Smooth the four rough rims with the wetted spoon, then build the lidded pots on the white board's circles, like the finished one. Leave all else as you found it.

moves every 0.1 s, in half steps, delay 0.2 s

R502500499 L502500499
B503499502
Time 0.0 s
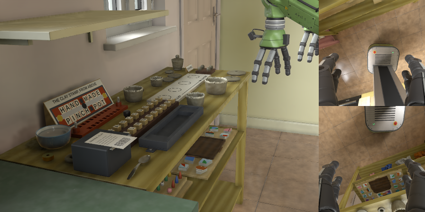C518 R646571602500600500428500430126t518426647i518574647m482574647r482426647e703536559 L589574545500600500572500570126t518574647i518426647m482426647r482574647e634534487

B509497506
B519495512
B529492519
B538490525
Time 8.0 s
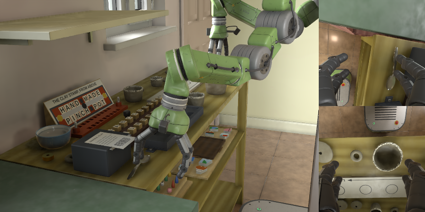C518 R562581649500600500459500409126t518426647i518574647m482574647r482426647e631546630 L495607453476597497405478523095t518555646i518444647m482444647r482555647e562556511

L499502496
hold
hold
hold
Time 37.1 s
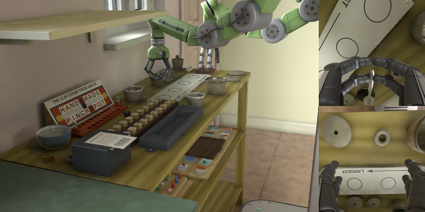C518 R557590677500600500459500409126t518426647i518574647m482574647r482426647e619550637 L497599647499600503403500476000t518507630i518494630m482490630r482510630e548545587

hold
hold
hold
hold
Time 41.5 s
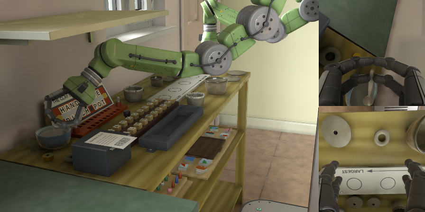C518 R556590677500600500459500409126t518426647i518574647m482574647r482426647e619550637 L423589490436566462427432505000t518507630i518494630m482490630r482510630e539556530

L503498503
hold
hold
hold
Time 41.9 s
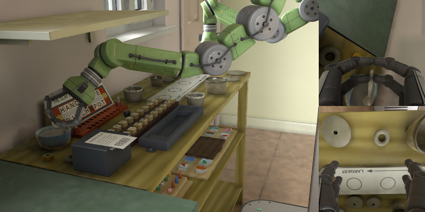C518 R556590677500600500459500409126t518426647i518574647m482574647r482426647e619550637 L423589490436566462427432505000t518507630i518494630m482490630r482510630e539556530

L500510500
L498522499
L499534498
L502536499
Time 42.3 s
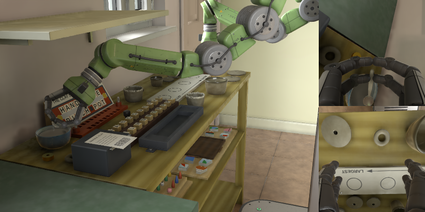C518 R556590677500600500459500409126t518426647i518574647m482574647r482426647e619550637 L423591490436566462427432505000t518507630i518494630m482490630r482510630e538556530

L502528501
L502516501
L502506501
hold
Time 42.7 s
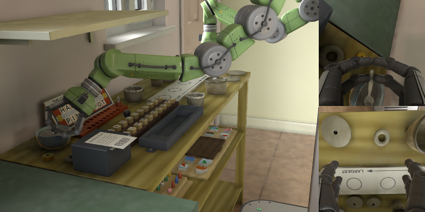C518 R556590677500600500459500409126t518426647i518574647m482574647r482426647e619550637 L422598490436566462427432505000t518507630i518494630m482490630r482510630e538556530

hold
hold
hold
hold
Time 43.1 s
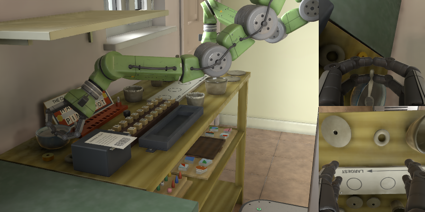C518 R556590677500600500459500409126t518426647i518574647m482574647r482426647e619550637 L422599490436566462427432505000t518507630i518494630m482490630r482510630e538556530

hold
hold
hold
L502484499
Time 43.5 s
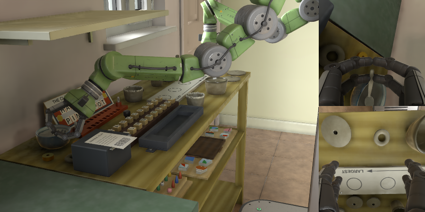C518 R556590677500600500459500409126t518426647i518574647m482574647r482426647e619550637 L422599490436566462427432505000t518507630i518494630m482490630r482510630e538556530

L502468499
L502452501
L506450505500498500500
L520464519509492501500
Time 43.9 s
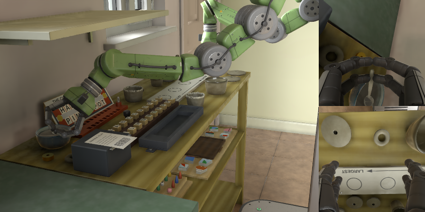C518 R556590677500600500459500409126t518426647i518574647m482574647r482426647e619550637 L422596490435566462427432505000t518507630i518494630m482490630r482510630e538556530

L538482536516486504500
L556494552523480506500
L564496560527478506500
L571500568529476506500
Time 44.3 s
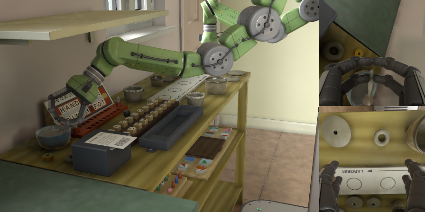C518 R556590677500600500459500409126t518426647i518574647m482574647r482426647e619550637 L427589495437568463428431495000t518507630i518494630m482490630r482510630e544559532

L574504572528474504500
L577508575528474502500
L576510579528476502500
L577514581525478501500
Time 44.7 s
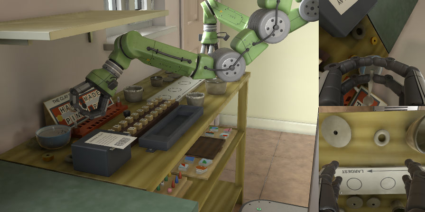C518 R556590677500600500459500409126t518426647i518574647m482574647r482426647e619550637 L442589509440573466434431469000t518507630i518494630m482490630r482510630e555564538

L575514582522478497500
L576514584522478495500
L574514584522478495500
L572516585520480496500
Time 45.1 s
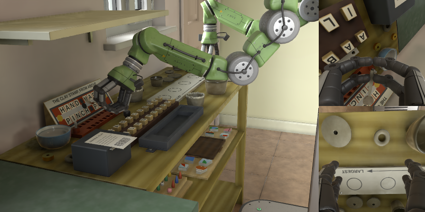C518 R556590677500600500459500409126t518426647i518574647m482574647r482426647e619550637 L457592525445578470441438448000t518507630i518494630m482490630r482510630e566567542

L569514588519480494500
L567514588519480494500
L565514589519480494500
L563514591517480493500
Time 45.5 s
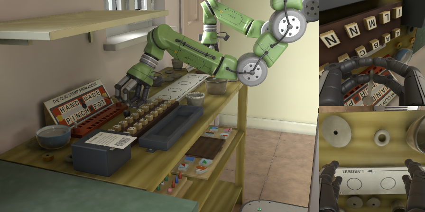C518 R556590677500600500459500409126t518426647i518574647m482574647r482426647e619550637 L472595544452583473448448432000t518507630i518494630m482490630r482510630e574569544

L560514593519478492500
L556512596519478492500
L554512596518478490500
L549508600520476490500
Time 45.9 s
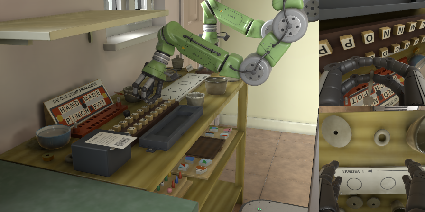C518 R556590677500600500459500409126t518426647i518574647m482574647r482426647e619550637 L485598562459588477458460419000t518507630i518494630m482490630r482510630e576569547

L544504602521476487500
L534500605521474485500
L525494603522474483500
L516488602521474481500
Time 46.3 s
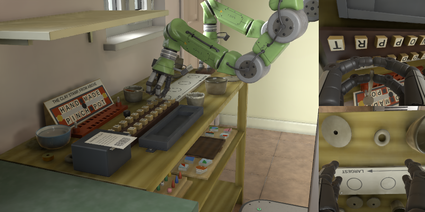C518 R556590677500600500459500409126t518426647i518574647m482574647r482426647e619550637 L494600581467593482468472409000t518507630i518494630m482490630r482510630e574568551

L509484598521474479500
L503482593520474477500
L501482585518476478500
L500484567514480483500
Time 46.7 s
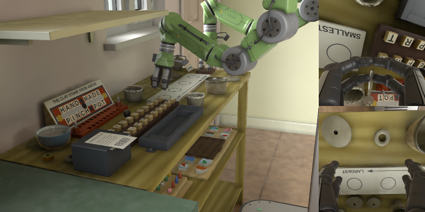C518 R556590677500600500459500409126t518426647i518574647m482574647r482426647e619550637 L498598604484598492486490401000t518507630i518494630m482490630r482510630e561561564

L501488544511486488500
L501492523
hold
hold
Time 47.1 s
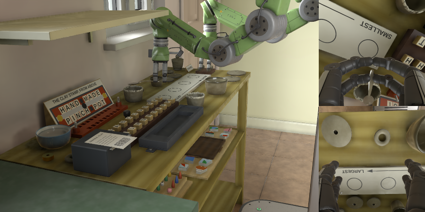C518 R556590677500600500459500409126t518426647i518574647m482574647r482426647e619550637 L498596617496600499498499400000t518507630i518494630m482490630r482510630e555557570

hold
hold
hold
L501500496
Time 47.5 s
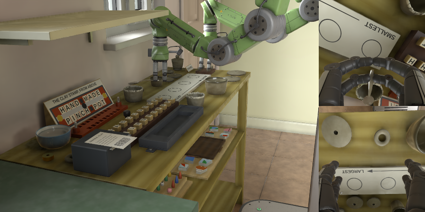C518 R557590677500600500459500409126t518426647i518574647m482574647r482426647e619550637 L498595618496600500498500400000t518507630i518494630m482490630r482510630e555557570

hold
hold
hold
L500500479
